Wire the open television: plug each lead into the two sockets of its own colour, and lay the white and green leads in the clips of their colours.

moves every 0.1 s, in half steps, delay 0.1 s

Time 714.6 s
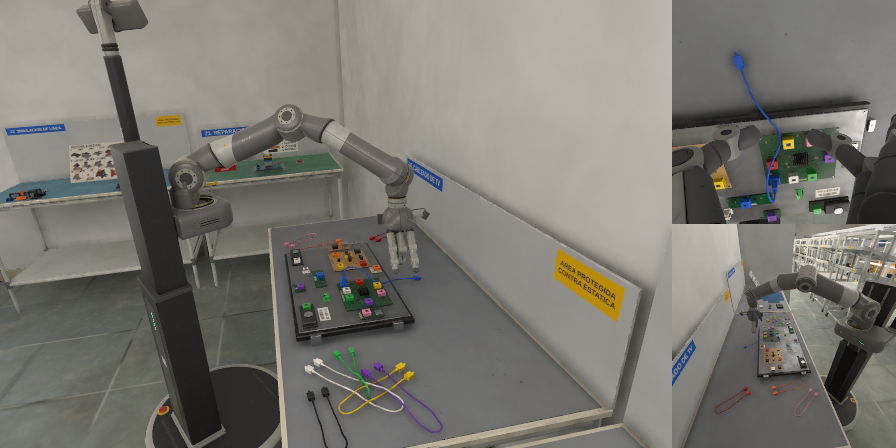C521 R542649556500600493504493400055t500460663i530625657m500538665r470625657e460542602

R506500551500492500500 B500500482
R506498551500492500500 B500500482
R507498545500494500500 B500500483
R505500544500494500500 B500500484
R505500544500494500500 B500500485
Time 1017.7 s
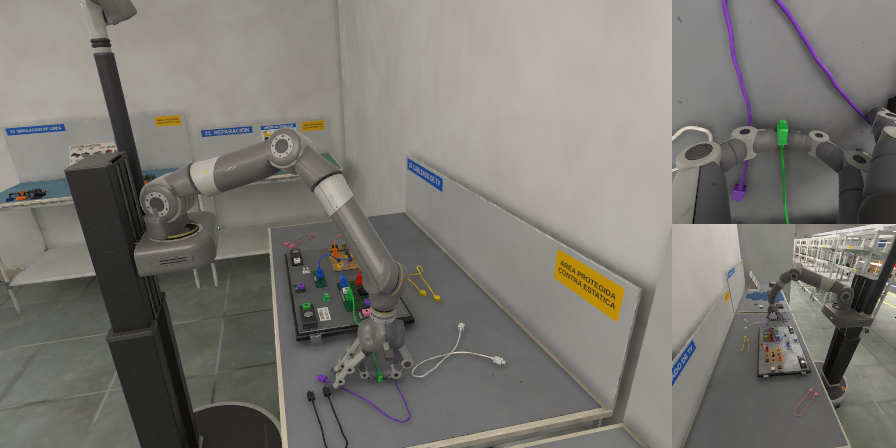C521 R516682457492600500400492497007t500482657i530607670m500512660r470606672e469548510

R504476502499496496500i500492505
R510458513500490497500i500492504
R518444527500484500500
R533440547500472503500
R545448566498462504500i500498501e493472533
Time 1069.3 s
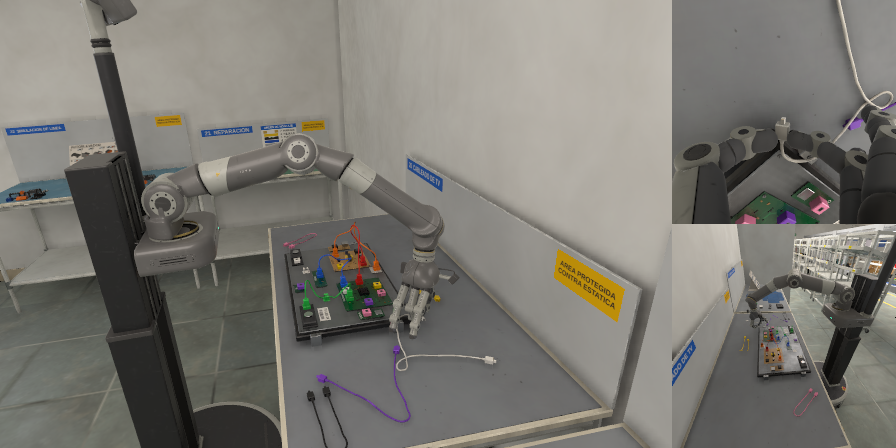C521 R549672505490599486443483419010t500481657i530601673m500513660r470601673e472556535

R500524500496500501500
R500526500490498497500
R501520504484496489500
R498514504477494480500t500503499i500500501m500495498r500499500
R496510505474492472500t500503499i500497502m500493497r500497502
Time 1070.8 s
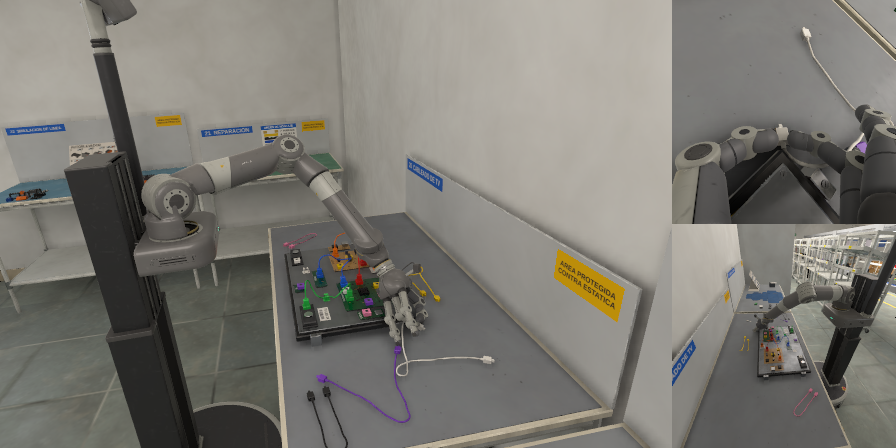C521 R550678505548569446444476421009t500481657i530595676m500514660r470595676e456566585

R500500500499500498500
hold
hold
R508498494
R516496488501502502500
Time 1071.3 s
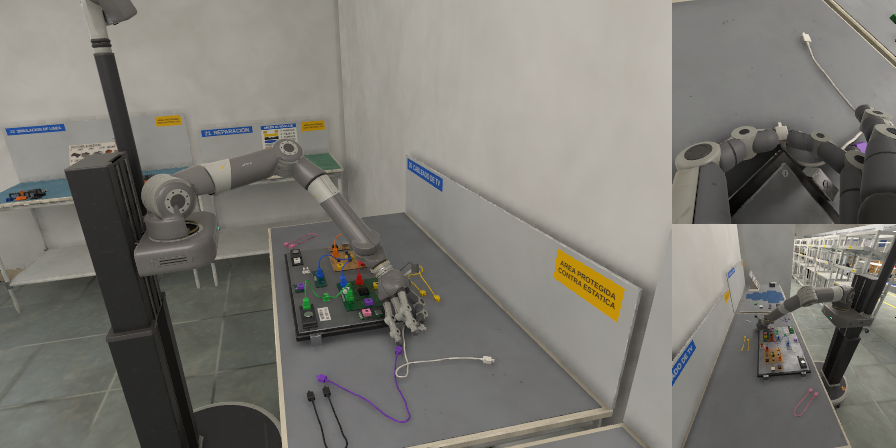C521 R550678505549568445444476420009t500481657i530595676m500514661r470596676e454568587

R522496483t500505498i500499500m500491495r500499501
R527496482502500503500t500503499m500494497r500499500
R525498483i500503498r500503499
R524502485501500502500i500506497r500505498
R518504487501500502500i500506497r500506497
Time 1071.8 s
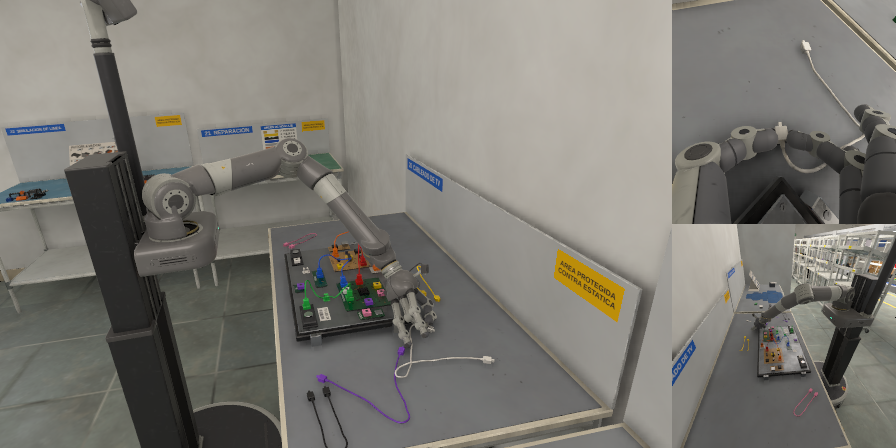C521 R556677501547569446444476421009t500481658i530595676m500513661r470595676e459567580

R514502489501500502500i500505498r500504498
R508500494
hold
R500500500
hold
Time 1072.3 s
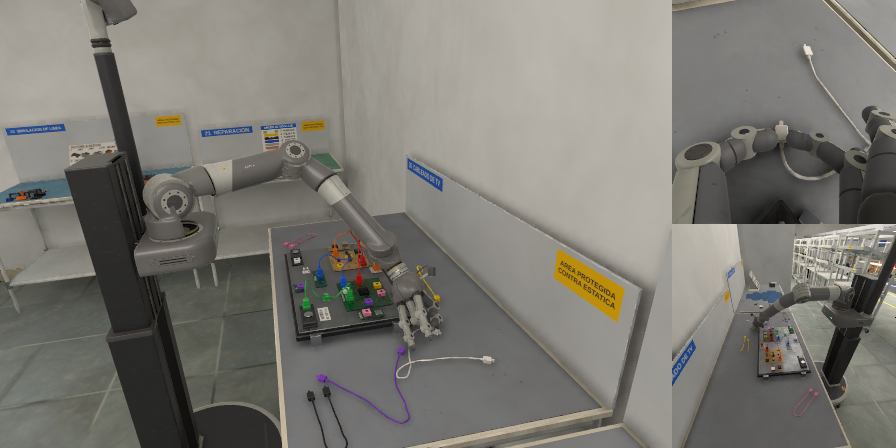C521 R559678498546570446444476421009t500481658i530602673m500513660r470601673e462568576

Ri500501500m500495498r500501499
Rt500501499i500501500m500498499
Rt500499500i500499500m500501500r500500501
Rt500498500i500499500m500502500r500500501
Rt500496500m500504500r500499501
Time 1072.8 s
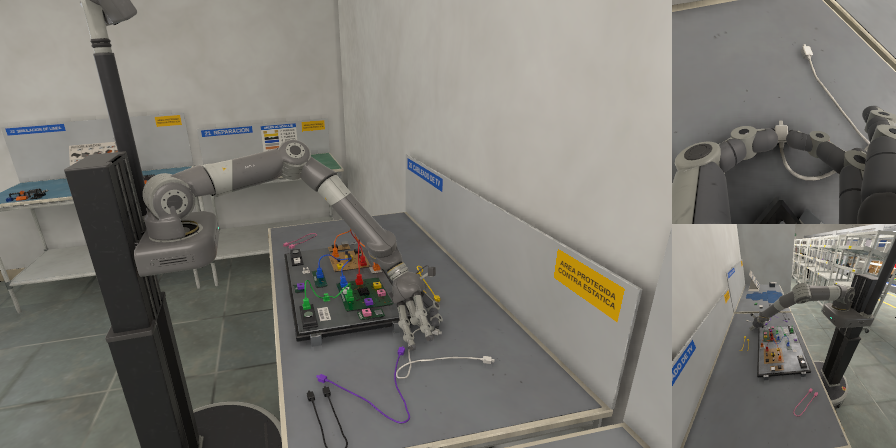C521 R559678498546570446444476421009t500481658i530602673m500513660r470603673e462568576

Rt500495500i500503498m500507500r500502499
Rt500495500i500513492m500509500r500511493
Ri500517489r500517488
Ri500517488r500516488
Ri500511491r500512491
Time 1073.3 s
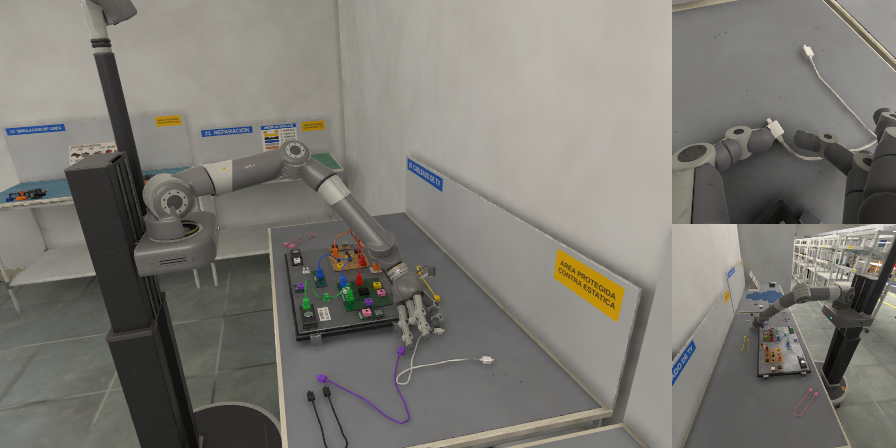C521 R559678498546570446444476421024t500475658i530615665m500522661r470613666e462568576

Ri500507494r500508494
Rr500505496
Ri500503498
hold
hold
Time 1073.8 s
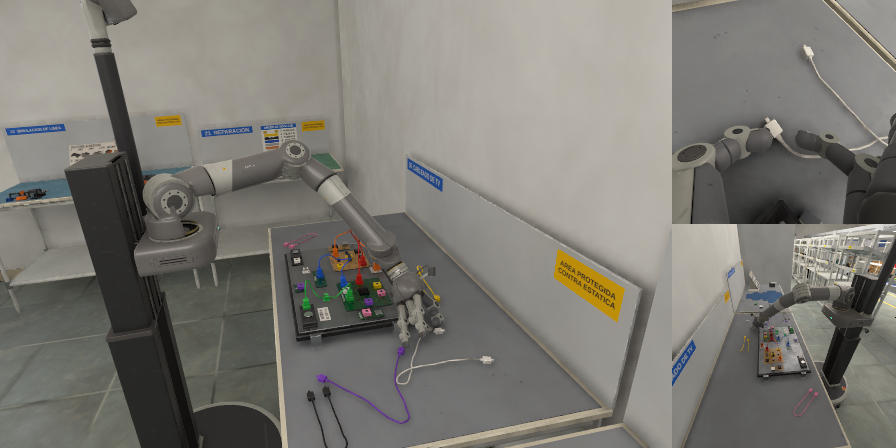C521 R559678498546570446444476421026t500474658i530625657m500523661r470624658e462568576

R500490500502500503500
R500480500508502507500
R499480498518502517500
R500484497529500528500
R504486495535498533500
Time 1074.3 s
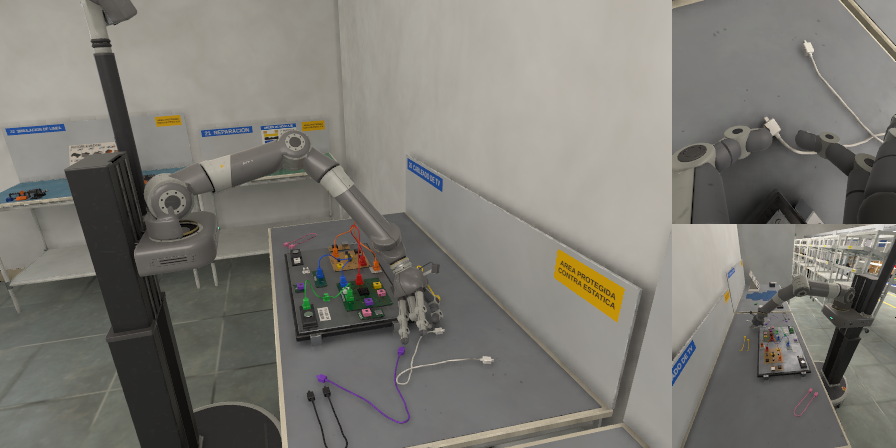C521 R559675499539579452446478419026t500474658i530625657m500523661r470624657e464559569

R504490495539498535500e530460357
R503492498539498538500
R503496500536496538500
R503498498534494535500
R502498496528496527500
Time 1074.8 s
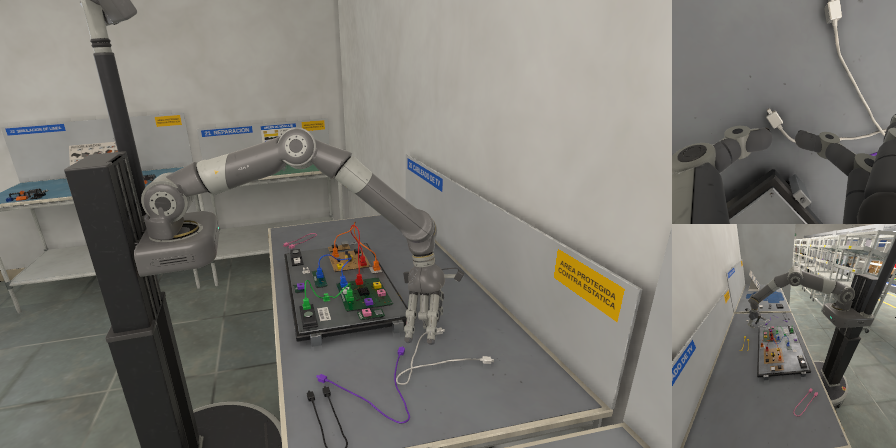C521 R559674499509598482453489412026t500474658i530625657m500523661r470624657e471552535

R500500497520498520500
R498502501511498512500
hold
hold
hold
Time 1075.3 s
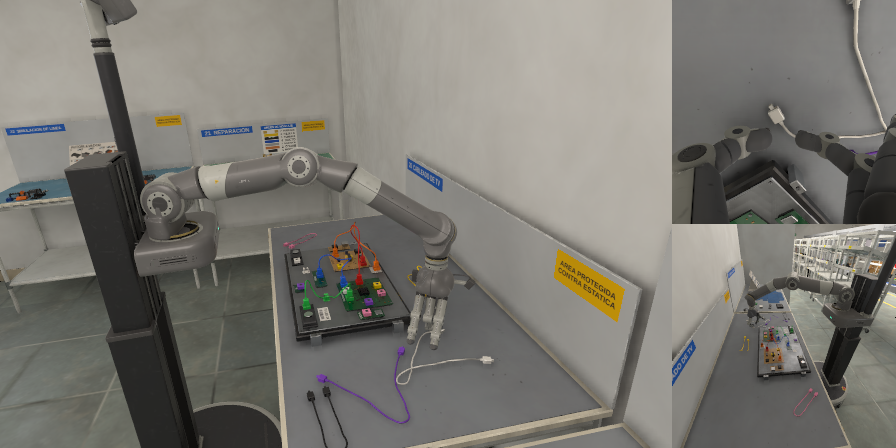C521 R559674499497600495456494411026t500474658i530625657m500523661r470624657e474562523

R504496499500480500500
R507490500500460500500
R510488500500450500500
R511492502500446500500
R510498500500454500500
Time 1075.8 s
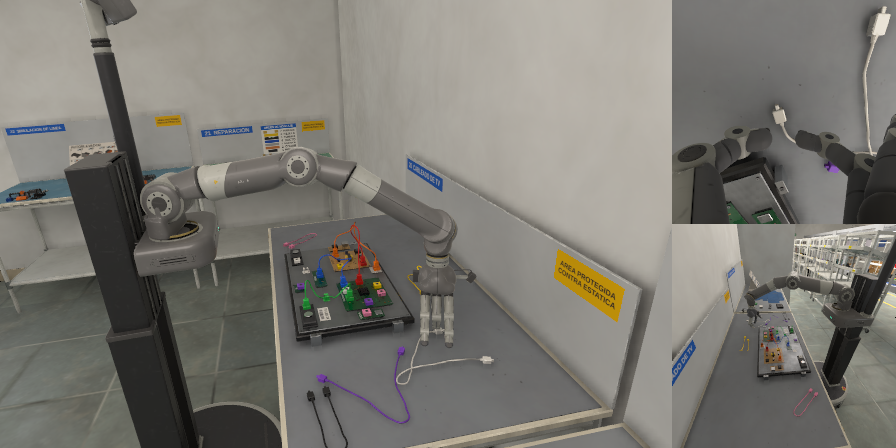C521 R561672499499600494485494401026t500474658i530625657m500523661r470624657e474561522

R506504501500464500500
R503510500500480500500
R501512502500492500500
hold
hold
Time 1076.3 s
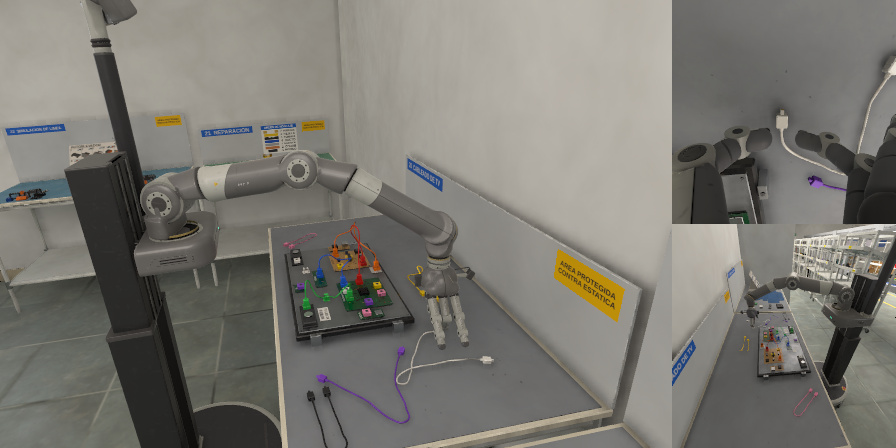C521 R562674499500600494509494401026t500474658i530625657m500523661r470624657e474563521

hold
hold
R502512499
R502526499
R500532500
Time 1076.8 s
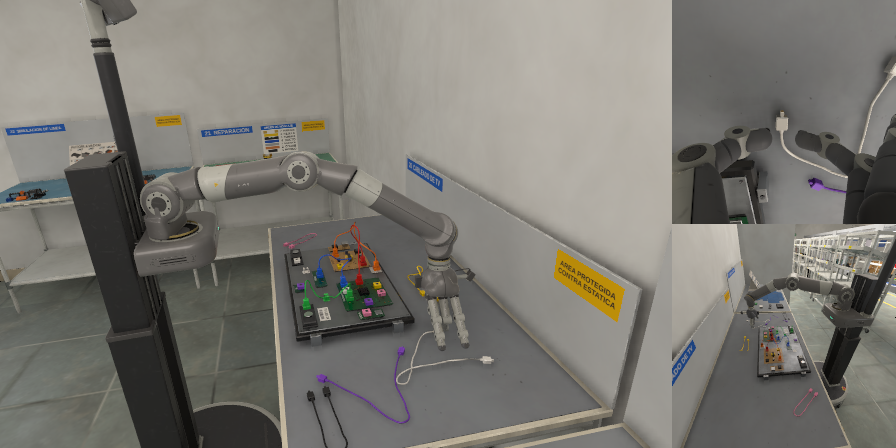C521 R562675499500600494509494401026t500474658i530625657m500523661r470624657e474564521

R500528500
R500522500
R500518500
R498512501
R500504500
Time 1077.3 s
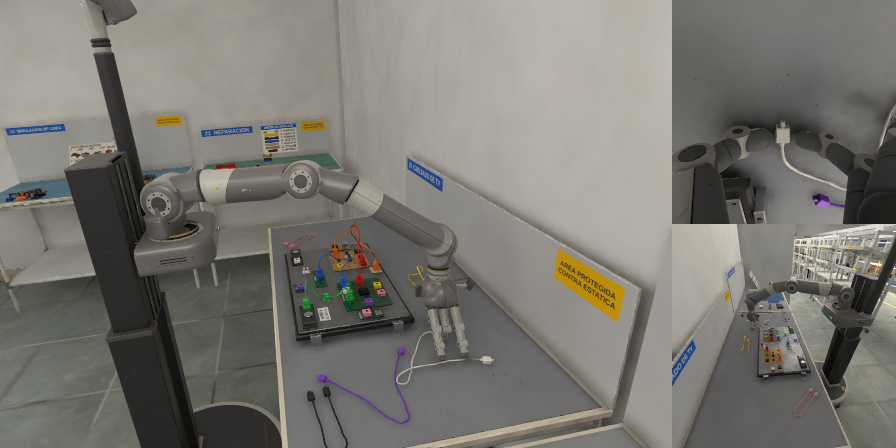C521 R562682499500600494509494401025t500475658i530625657m500523661r470624657e475570520

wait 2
Rt500504500m500494499
hold
Rt500504500
Rt500503501m500495500
Rm500495500
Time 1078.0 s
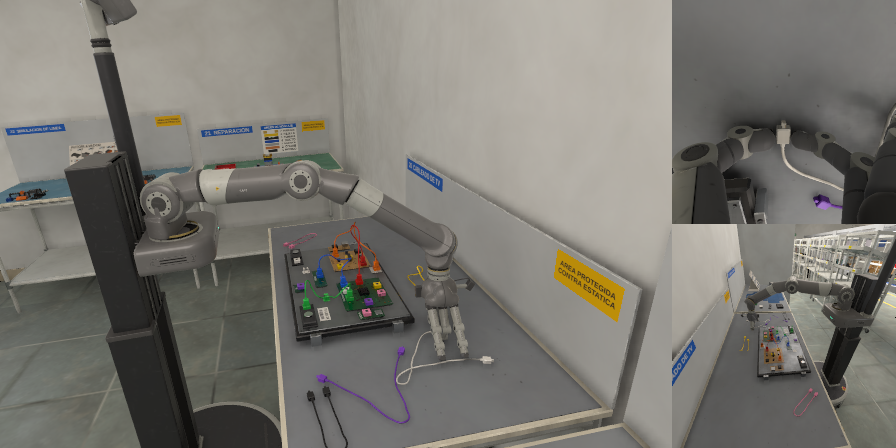C521 R562682499500600494509494401017t500478657i530625657m500518660r470624657e475570520

Rt500503500
Rt500499500m500499499
Rt500501498i500498502m500496497r500498502
Rt500503498i500493506m500492496r500494505
Rt500504498i500491508m500492496r500490508
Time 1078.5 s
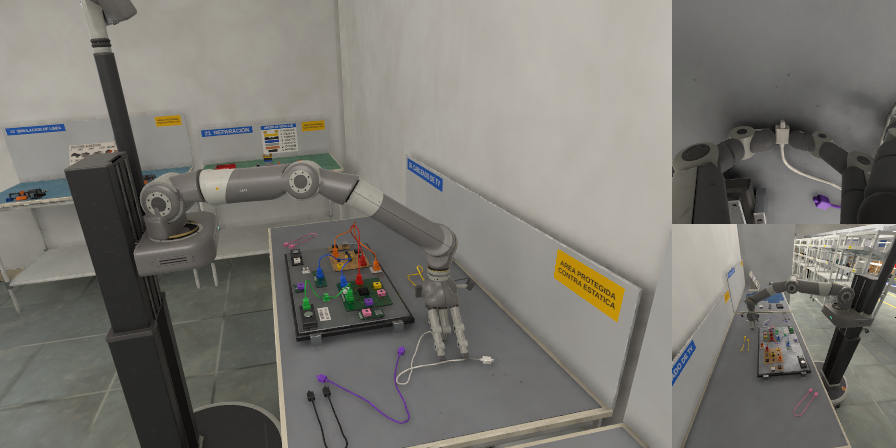C521 R562682499500600494509494401013t500479657i530624658m500515659r470624658e475570520

Rt500506498i500491507m500491496r500491507
Ri500492506r500492506
Ri500492506r500492505
Ri500492505m500491496r500492505
Ri500492505r500492505
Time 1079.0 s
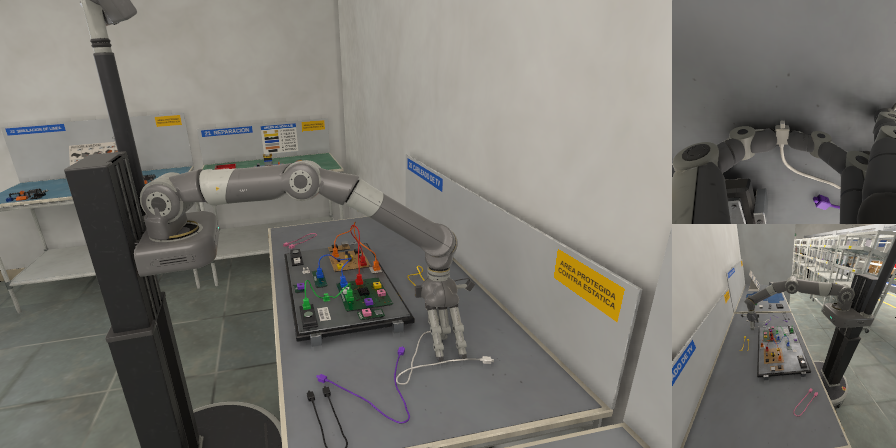C521 R562682499500600494509494401011t500480657i530612667m500514659r470611668e475570520

R498496501i500495503r500492505
R500484503i500493504r500492505
R498474504502506499500i500493504r500492505e496472495
R491466504500514500500
R480462507496528501500i500495502r500496502
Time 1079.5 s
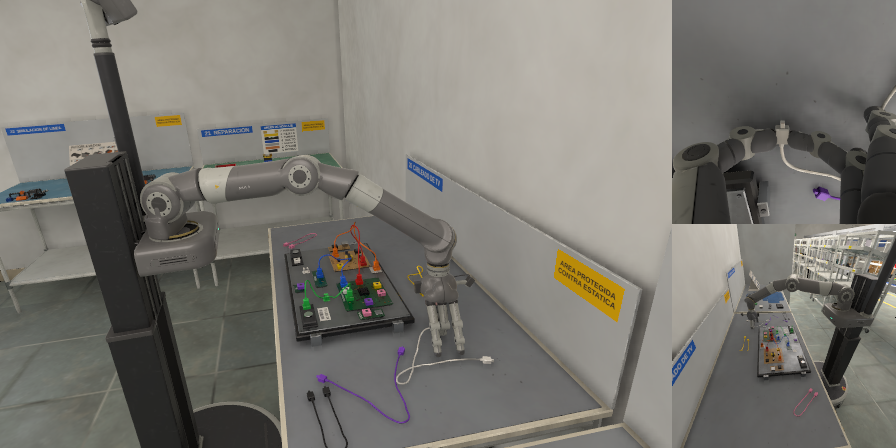C521 R562678499501600494505494400011t500480657i530603673m500514659r470601674e474566520

R472466516493542500500
R466474521491554502500i500496502r500499500
R463482521491560504500i500495502r500499500
R466492518491556504500
R471500515494546505500r500497501
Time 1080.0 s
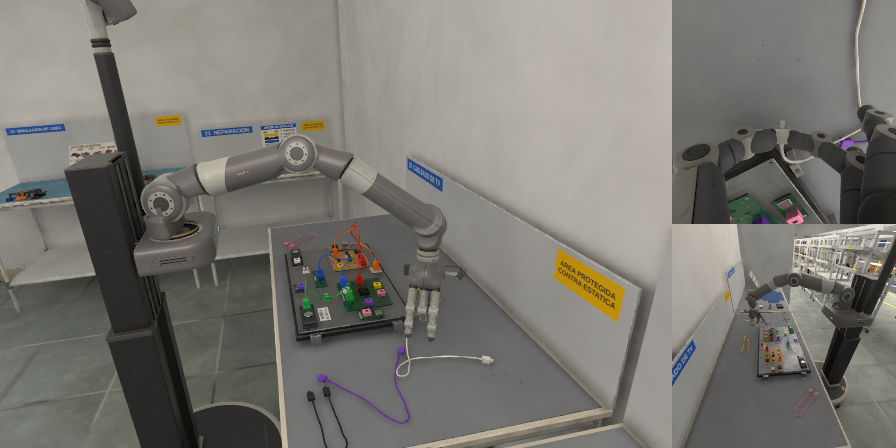C521 R553671504495599488460487409011t500480657i530596676m500514659r470598675e472555529

R480506510497530502500
R489512506498514501500
R497510502500504503500
R500504500
R500500497500500500500
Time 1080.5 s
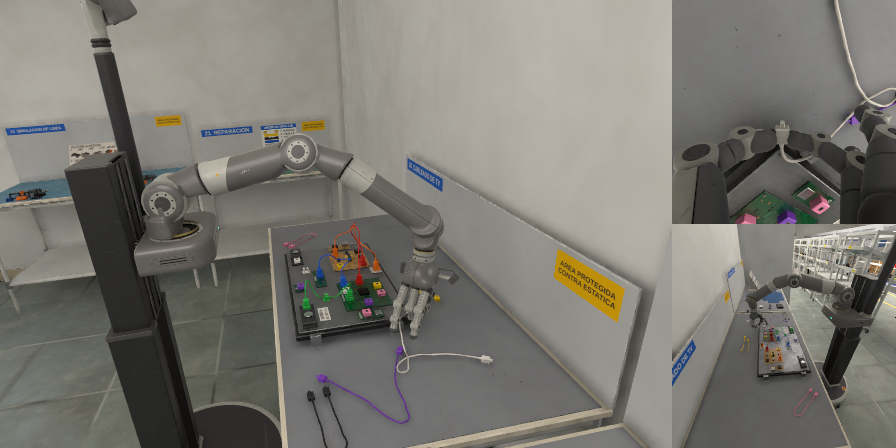C521 R549673506490599487443483419011t500480657i530594676m500514659r470595676e472555534

R499500498
hold
R501506502502502506500
R503516500509504516500
R502524499504502512500
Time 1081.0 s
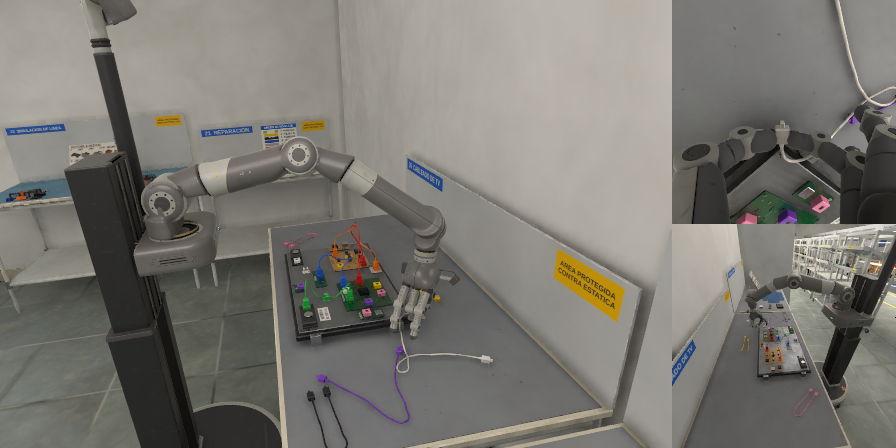C521 R549673506487598488443483420011t500480657i530594676m500514659r470595676e473557533

R499526498489496496500
R498516504477492480500
R498508507471492469500
R498508504469490466500
R498506504469490463500
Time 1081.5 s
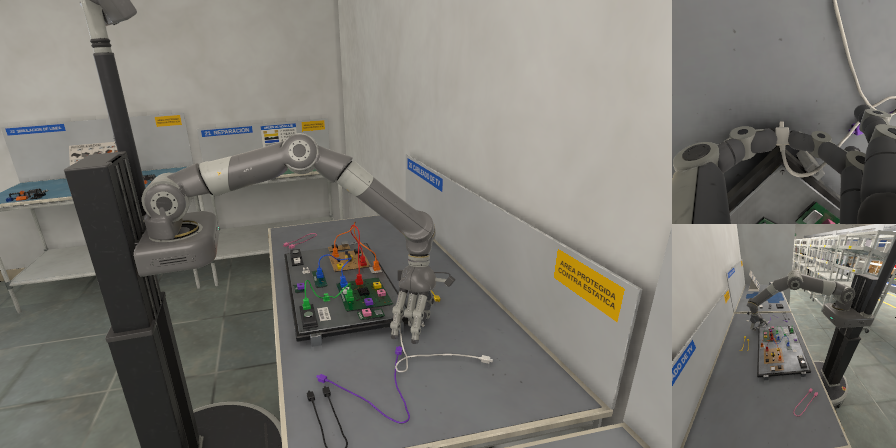C521 R550678505500596473444478420011t500480657i530594676m500514659r470595676e472557541

R496504505471490462500
R495502504471488462500
R497504502471488462500
R497504502471490462500
R498500501475490464500
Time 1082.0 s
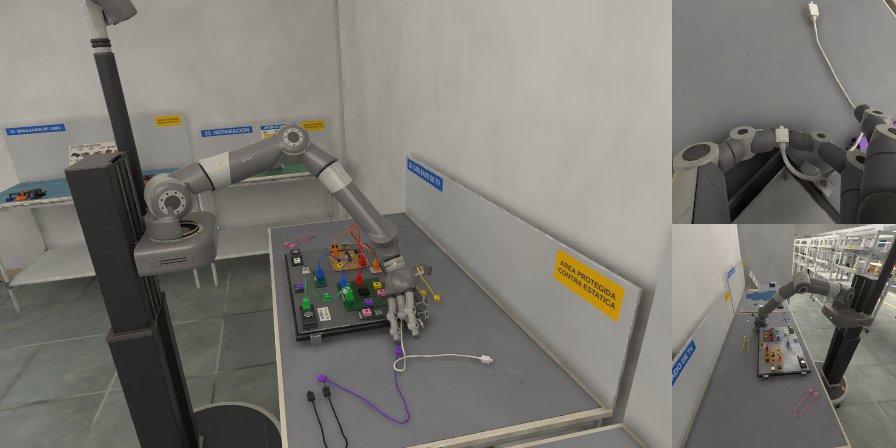C521 R550679505535580451444476421011t500480657i530594676m500514659r470595676e463554568

R500498500480490470500
R499498498484494479500
hold
hold
hold
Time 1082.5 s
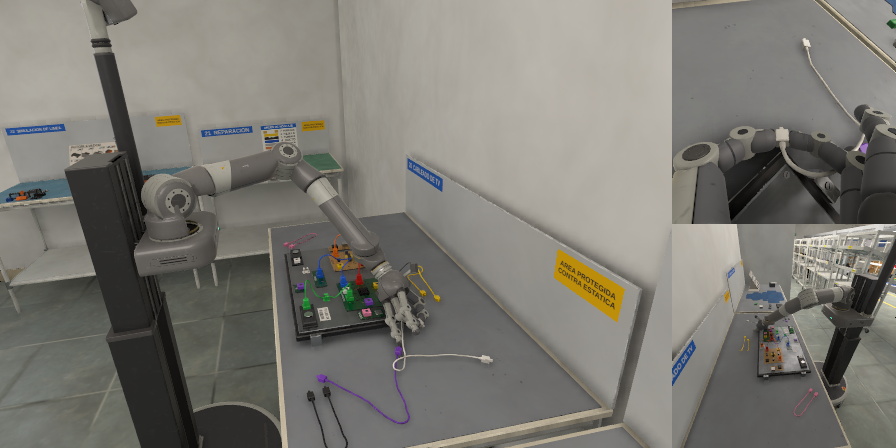C521 R551678505551565444444476421011t500480657i530594676m500514659r470595676e453571589

hold
R499486498t500508497i500503499m500487494r500502499
R502470496503498500500t500515493i500506497m500477486r500505498
R501450494506496505500t500522487i500505498m500467475r500504498
R497438492510494510500t500522486i500501500m500466474r500501500
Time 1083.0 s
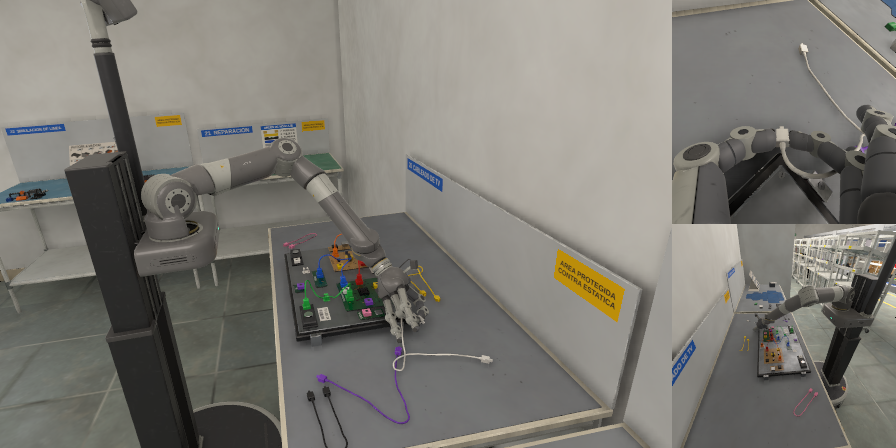C521 R551674504551566445445476420010t500481657i530598675m500514659r470598675e453568588

R492436493515492514500t500522486i500498501r500498501
R491440492518490517500i500496502r500497501
R491442492519490518500r500497501
R490438493520488523500
R488432491522484526500e487392360
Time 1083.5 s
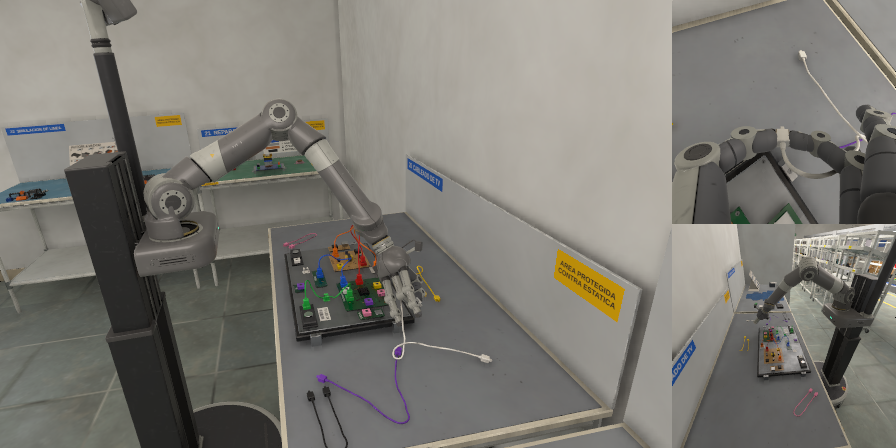C521 R548658503545580460455481413009t500481657i530596676m500514659r470595676e456535567

R487424490525482529500e476408363
R480424497523474533500e470424367
R477422503520462533500e465440381
R470424510513450530500e463454408
R464430519509442528500
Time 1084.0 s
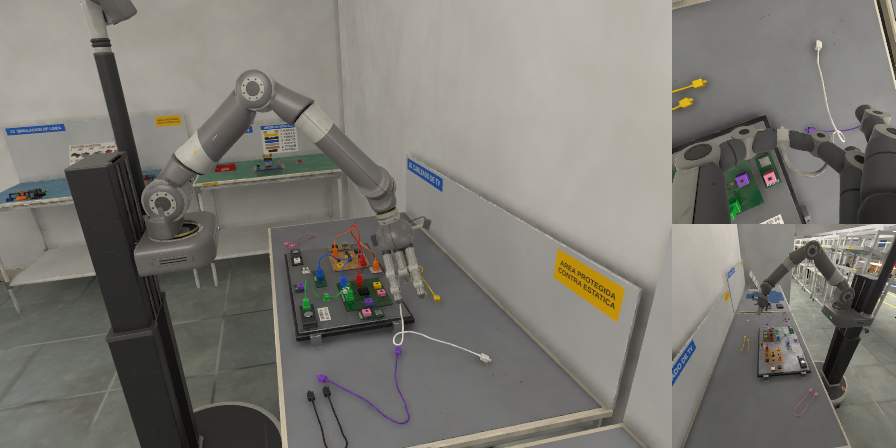C521 R542638503527595485484489402009t500481657i530595676m500514659r470595676e449512533

R461436527505436526500
R457440530502432526500
R455446534497430525500
R453450538494428522500
R448460544493428518500
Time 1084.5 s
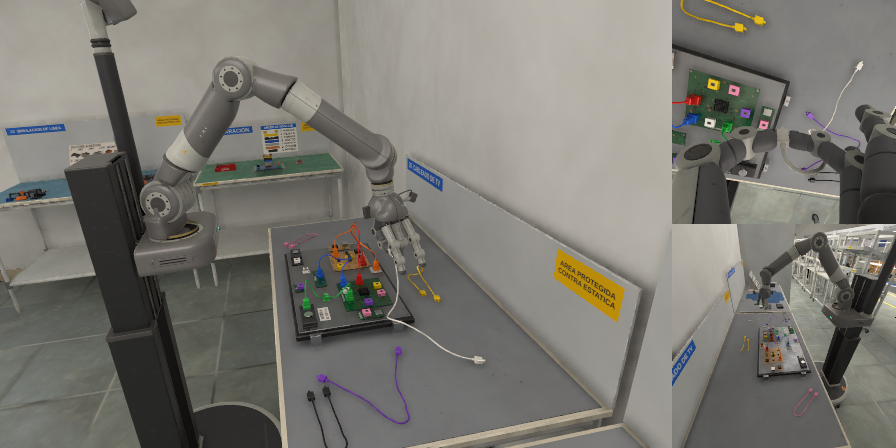C521 R530621511510599496548492412009t500481657i530595676m500514659r470595676e439503522

R442472549491430514500
R437482556491428512500
R436488561492428509500
R439492556492436506500
R448494547492446503500
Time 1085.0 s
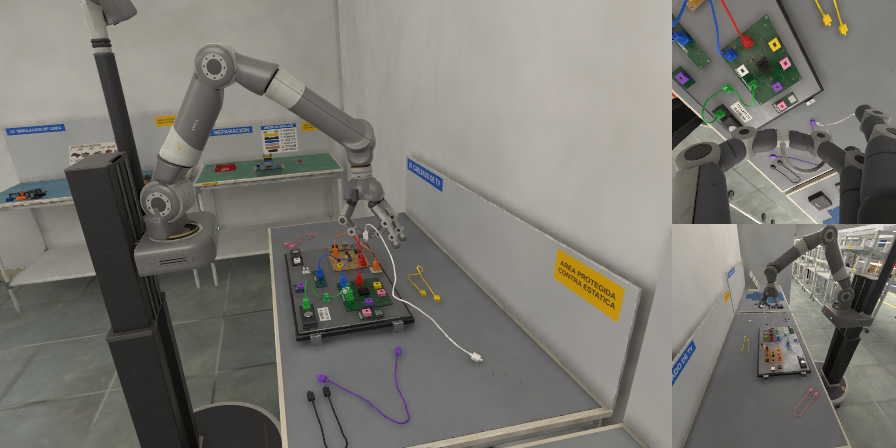C521 R513615526504600492593493464009t500481657i530595676m500514659r470595676e428495525

R463496533495460504500
R477498523497476502500
R490500510498490501500
R497500502
R500498500501500502500
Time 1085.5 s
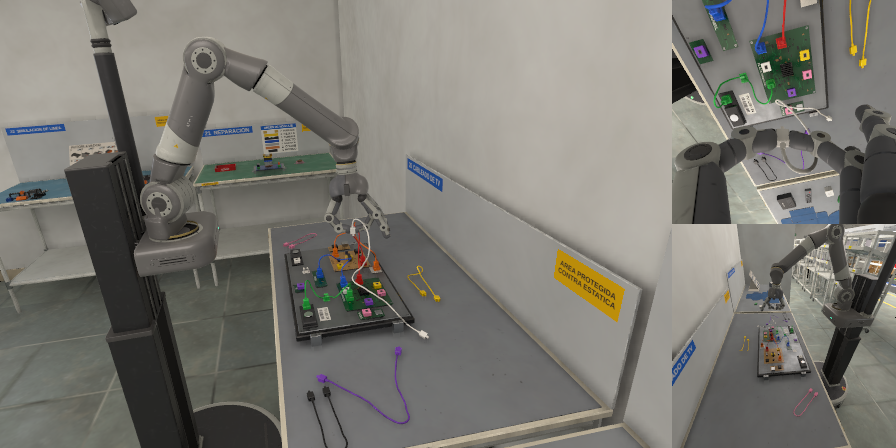C521 R506614532505599489599494490009t500481657i530595676m500514659r470595676e421491527

hold
hold
hold
hold
hold
R512516489500496500500
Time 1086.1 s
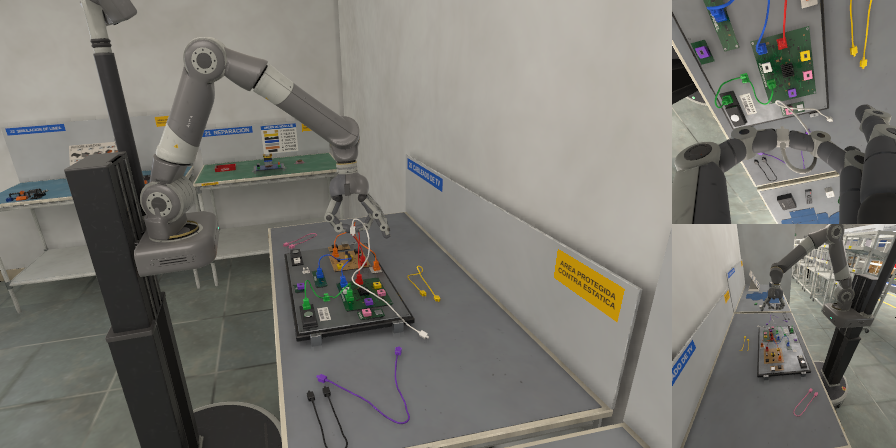C521 R506614532505599490599494490009t500481657i530595676m500514659r470595676e421491527

R525532476499492498500
R533544467499490498500
R537548467499488498500
R537550467497488500500
R533552470497488500500
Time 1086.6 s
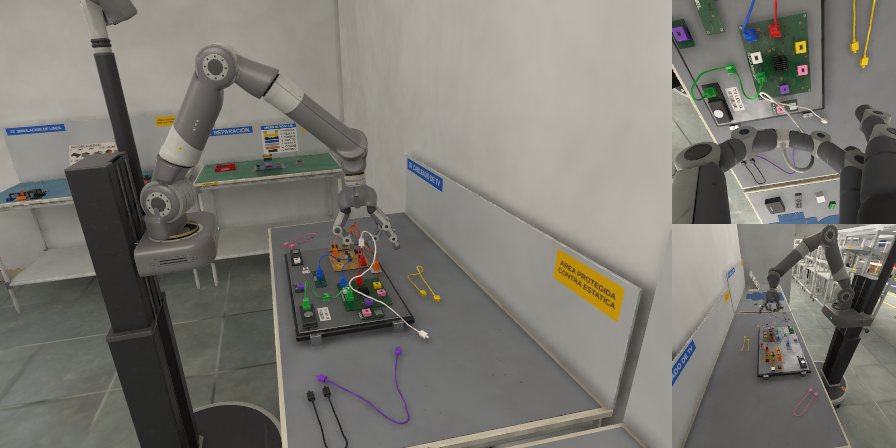C521 R513623526506599489600494498009t500481657i530595676m500514659r470595676e429496525

R521552484497488500500
R504550499496486498500
R490550517495486496500e518514507
R480550530493488498500
R471548535494490499500
